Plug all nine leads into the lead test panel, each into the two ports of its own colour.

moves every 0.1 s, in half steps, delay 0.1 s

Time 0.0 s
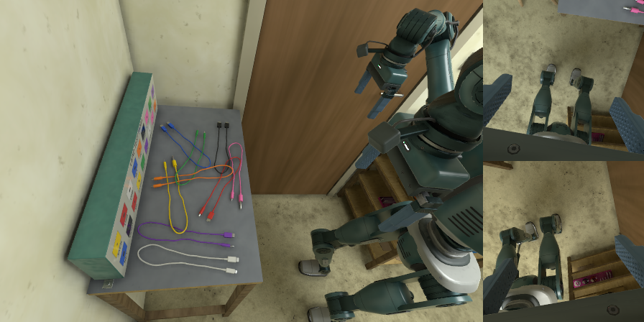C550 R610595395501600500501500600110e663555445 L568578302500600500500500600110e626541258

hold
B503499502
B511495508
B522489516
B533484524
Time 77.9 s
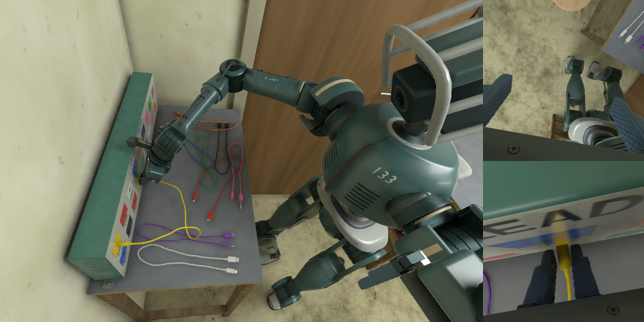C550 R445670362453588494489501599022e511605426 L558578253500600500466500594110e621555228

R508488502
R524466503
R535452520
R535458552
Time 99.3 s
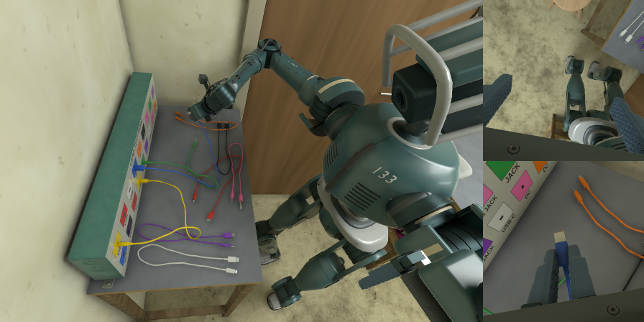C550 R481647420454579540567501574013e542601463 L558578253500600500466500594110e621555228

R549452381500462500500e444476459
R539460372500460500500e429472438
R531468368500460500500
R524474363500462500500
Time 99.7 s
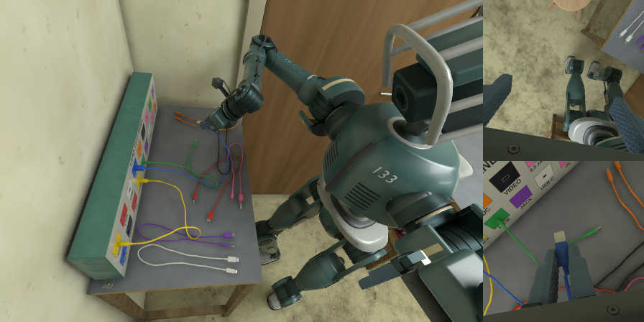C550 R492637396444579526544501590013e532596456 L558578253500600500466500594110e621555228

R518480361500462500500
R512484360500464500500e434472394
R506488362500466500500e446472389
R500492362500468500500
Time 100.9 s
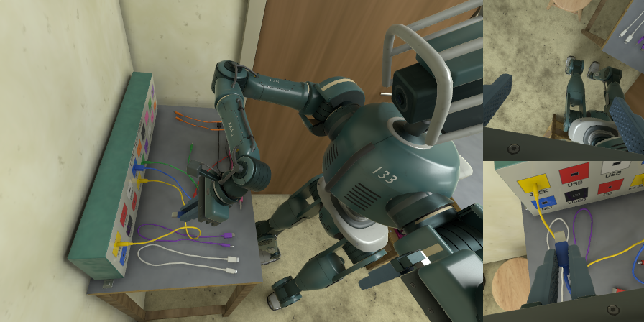C550 R484637314439579495492500600013e507591391 L558578253500600500466500594110e621555228

R412572427
R419588439
R430602458
R446606491e511556475
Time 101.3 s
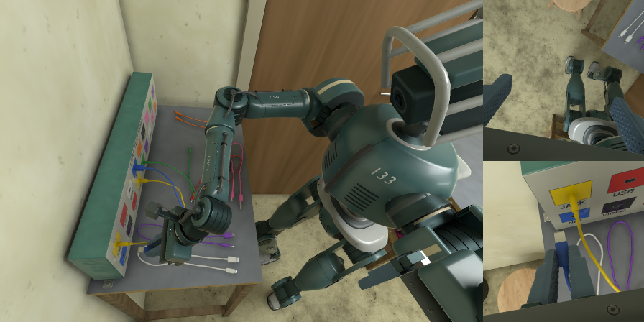C550 R466651298439579494492501600013e509600375 L558578253500600500466500594110e621555228

R459596522e502544502
R469564544
R477536551
R486508535
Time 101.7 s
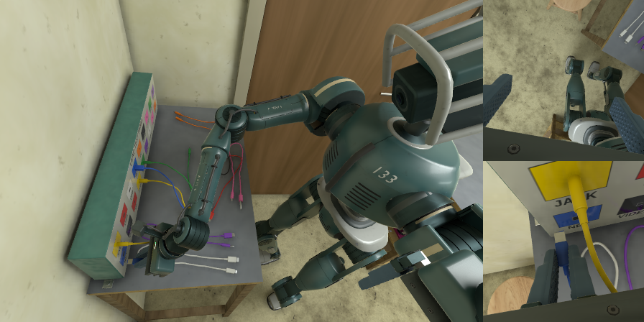C550 R457670300438578494491501600013e510610373 L558578253500600500466500594110e621555228

hold
hold
R500500500
hold
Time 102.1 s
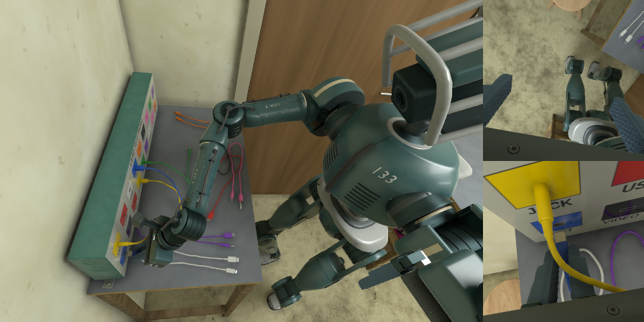C550 R456671304438578494491501600013e509610377 L558578253500600500466500594110e621555228

R496500502
R490502501502500498500
R486502501
R484500499
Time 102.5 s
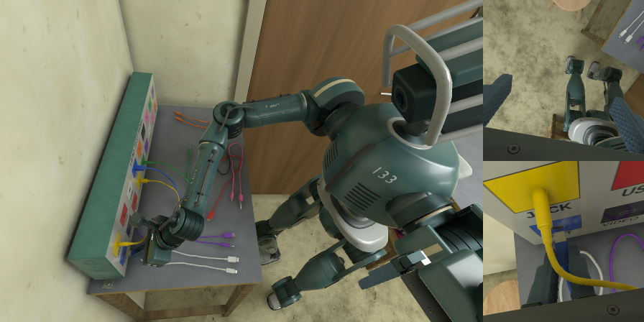C550 R455671305439579495492500600013e509611377 L558578253500600500466500594110e621555228

R484500499
R484500499
R480502499
R478502499
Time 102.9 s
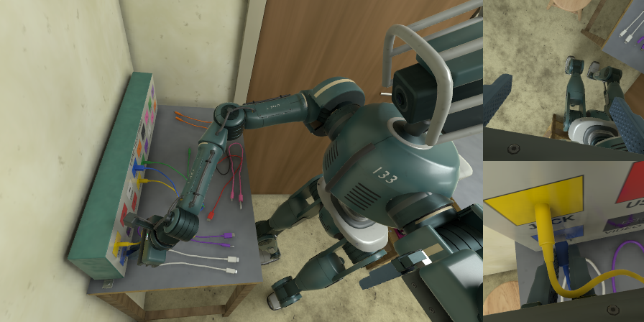C550 R452671304439579494491501600013e509611376 L558578253500600500466500594110e621555228

R476502501
R470502500
R470502500
hold
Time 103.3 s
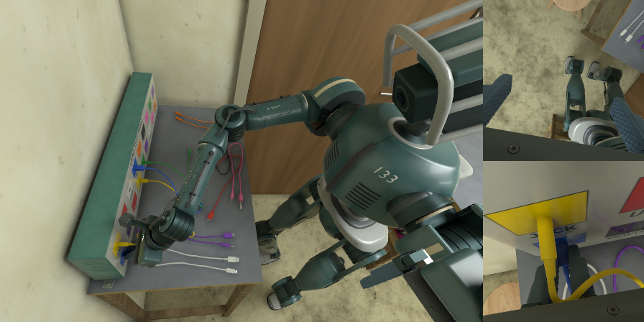C550 R450671304440580494491501600013e510611375 L559578254500600500466500594110e621555228

R478502501
R486502501
R492502502
R496502502
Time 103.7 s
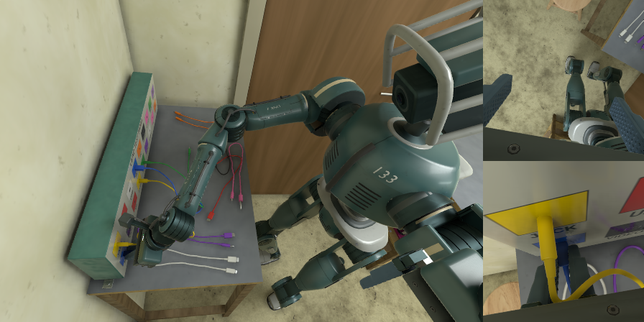C550 R450671304439579494491501600013e510611375 L558578254500600500466500594110e621555228

R498502502
hold
hold
R498502502502500500510
hold
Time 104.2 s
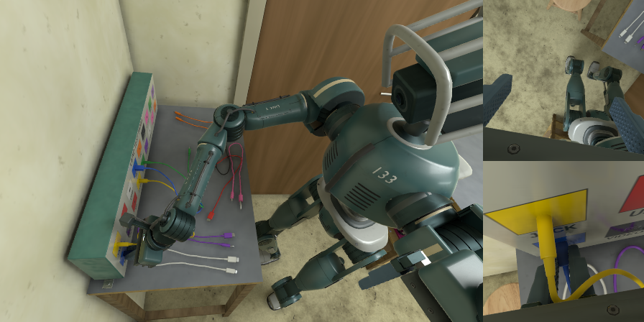C550 R450671304439579494491501600013e510611375 L558578253500600500466500594110e621555228

R498502502500500500500
R500500500
R504496500
R520478501
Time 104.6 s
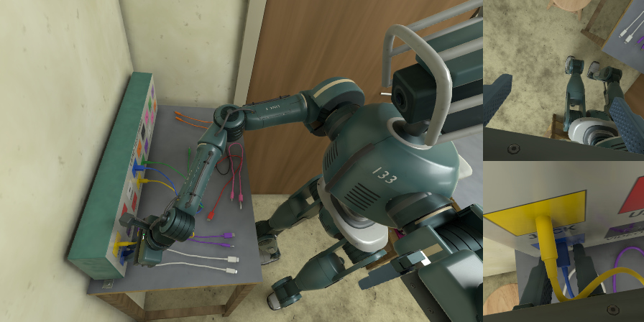C550 R450671304439579494491500600023e510612375 L558578253500600500466500594110e621555228

R540458504500500500497e491466524
R562438507
R575428518
R574426546
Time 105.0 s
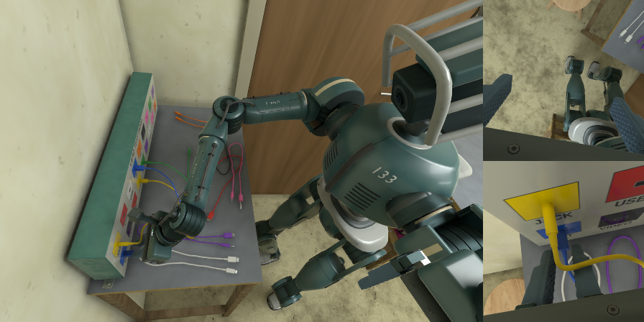C550 R458663305439579494491500600020e508606379 L558578253500600500466500594110e621555228

R560430579500502500500e489452588
R536452612500512498500e492462602 Le502498502
R517476633500524496500e500478606
R506490643500542496500e505490596
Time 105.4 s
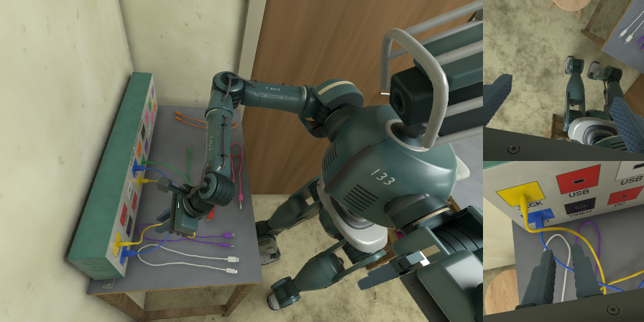C550 R470650320439579496494501600020e506598396 L558578253500600500466500594110e621555228

R504504646500556494500e509500583
R504506646498570492500e512502571
R506512649499580490500
R508512647496586492500
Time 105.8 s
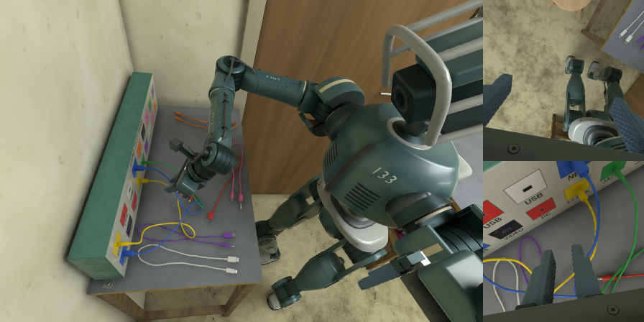C550 R472650349444581516530501595020e508596414 L558578253500600500466500594110e621555228

R508516647494588492500
R508520647494588494500e526512572
R510526645494584494500e530510570
R510538637494576496500e534514570
